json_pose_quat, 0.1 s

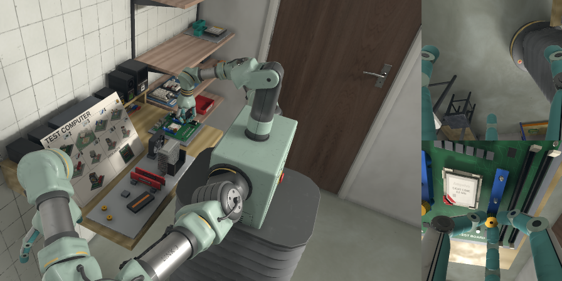R 474 -536 50, 0 0 -100, -33 -94 0, 14, tips 0 -16 145, 13 9 145, -11 9 145. L 329 427 308, -1 0 -100, 30 -95 0, 142, tips 0 82 147, 71 -41 147, -71 -41 147. Base. Camera -89 765 1011, 24 -76 -60, -92 -38 12
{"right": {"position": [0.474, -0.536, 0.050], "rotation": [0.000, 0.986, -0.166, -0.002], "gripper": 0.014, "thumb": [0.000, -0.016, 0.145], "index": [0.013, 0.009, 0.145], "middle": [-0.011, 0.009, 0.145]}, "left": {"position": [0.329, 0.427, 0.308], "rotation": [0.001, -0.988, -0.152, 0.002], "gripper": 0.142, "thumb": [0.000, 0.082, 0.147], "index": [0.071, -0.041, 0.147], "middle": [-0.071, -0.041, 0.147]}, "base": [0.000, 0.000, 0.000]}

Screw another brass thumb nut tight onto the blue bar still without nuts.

{"right": {"rotation": [0.001, 0.989, 0.151, -0.002], "gripper": 0.001, "thumb": [0.000, -0.011, 0.143], "index": [0.010, 0.006, 0.144], "middle": [-0.007, 0.007, 0.143]}, "left": {"position": [0.329, 0.427, 0.307], "rotation": [0.000, -0.988, -0.152, 0.002]}}
